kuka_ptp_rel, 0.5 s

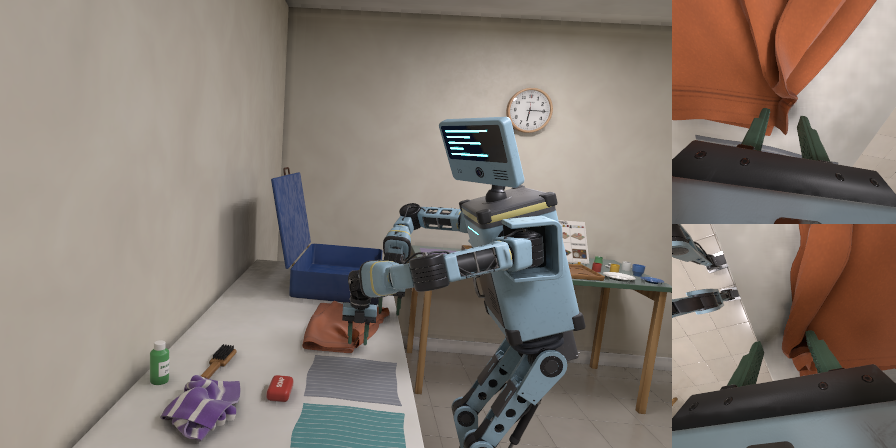R joints 109 39 -121 113 -104 62 -12, 403 -184 22, 0 0 -100, 100 1 0, 60. L joints 100 30 -103 85 83 -72 -32, 523 166 31, 0 0 -100, -100 -2 0, 40. Torso joints 461. Base. Camera 529 1685 662, 6 -99 -16, -100 -7 6

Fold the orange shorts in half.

R: PTP_REL {A1 -0.06, A2 0.92, A3 -0.32, A4 3.25, A5 -1.90, A6 0.54, A7 2.74}
